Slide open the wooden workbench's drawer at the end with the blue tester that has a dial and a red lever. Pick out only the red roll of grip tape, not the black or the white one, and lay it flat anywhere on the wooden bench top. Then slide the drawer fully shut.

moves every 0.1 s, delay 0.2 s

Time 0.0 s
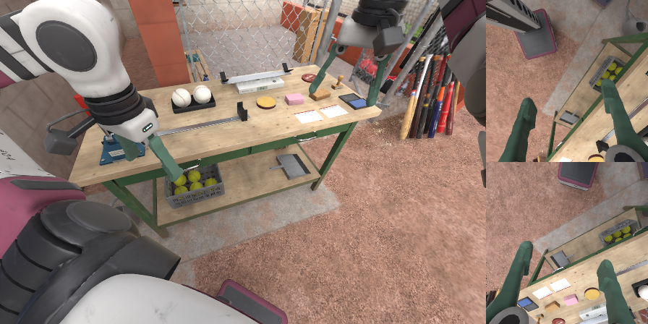C549 R552549339500600500411500545100e557513282 L455569308500600500411500545100e398528300

hold
L501503505500499499500
L503507514500497498500e499499497
R500500500 L503513523500496496500e498502498
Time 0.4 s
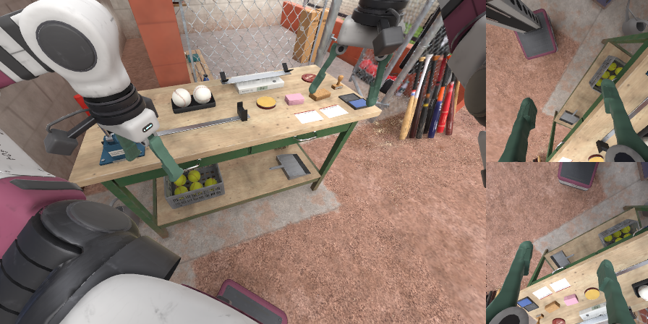C549 R552549339500600500411500545100e557513282 L455569308500600500411500545100e398528300

L501518530501494496500e498517505
L500524536502493494500e497519504
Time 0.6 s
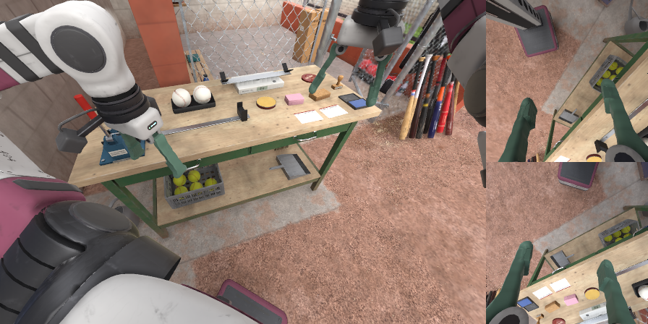C549 R552549339500600500411500545100e557513282 L456571312502600500410502543100e398528300

L500529539502492493500
L499534539503489492500
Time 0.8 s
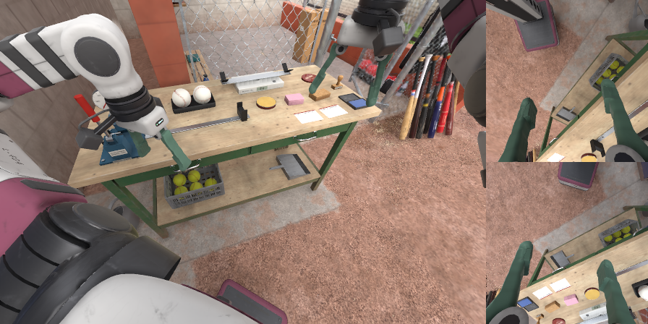C549 R552549339500600500411500545100e557513282 L456576319506600500408506538100e397532301

L500537537504486490500
L500539533505483489500
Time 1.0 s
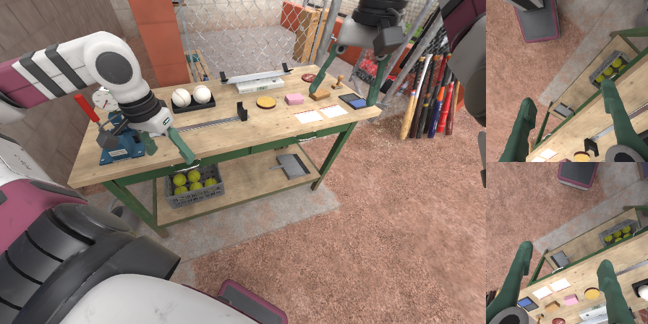C549 R552549339500600500411500545100e557513282 L456581326510599501406509534100e397537302

L498540530505481488460
L495542528506479485460
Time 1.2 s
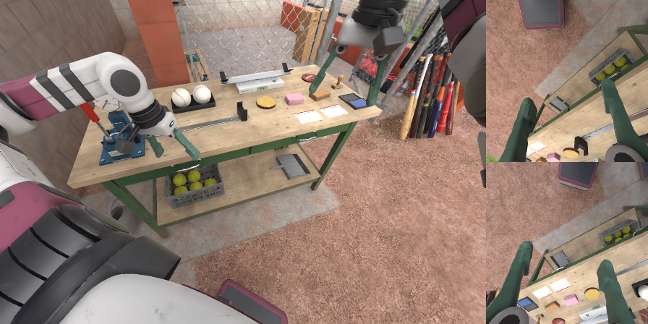C549 R552549339500600500411500545100e557513282 L456592336519598506404518521100e395542301

L492543526506478483460
L488542522506477482500
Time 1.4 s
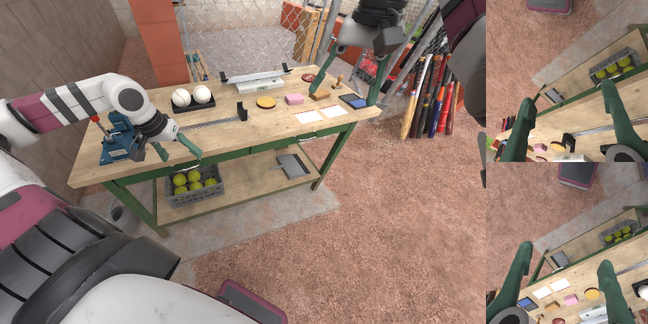C549 R552549339500600500411500545100e557513282 L455601342527595512404527508100e394546300

L485540518506475482500
L483537513506475481460
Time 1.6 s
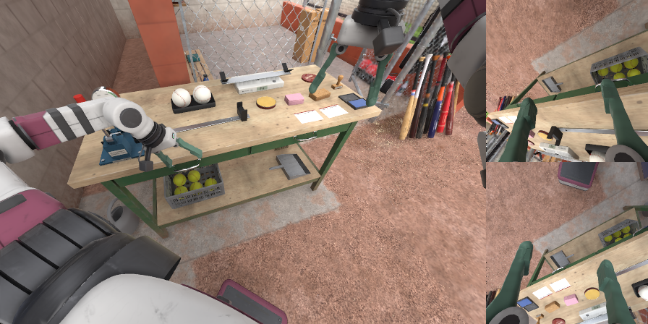C549 R552549339500600500411500545100e557513282 L453608346535592519407536497100e391550296

L483534508506475480460
L484531504506475481460
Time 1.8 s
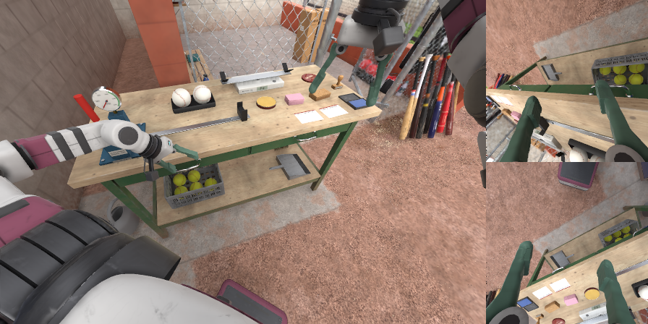C549 R552549339500600500411500545100e557513282 L449619351544584532417552478081e389556290

L485528502506475481464
L487526500505475480500
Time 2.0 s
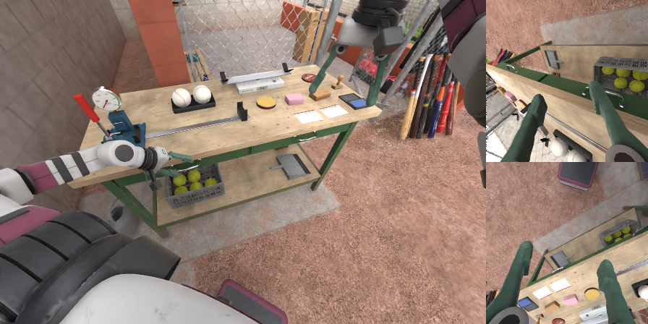C549 R552549339500600500411500545100e557513282 L446625352548577541428562469068e387564283

L490525498504474480500
L493523498504475481500
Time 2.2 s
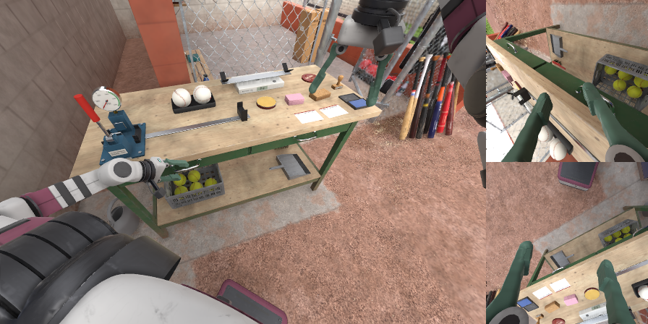C549 R552549339500600500411500545100e557513282 L442633353550566557449575458046e388574275

L496521498503475482500
L499518498502477484500
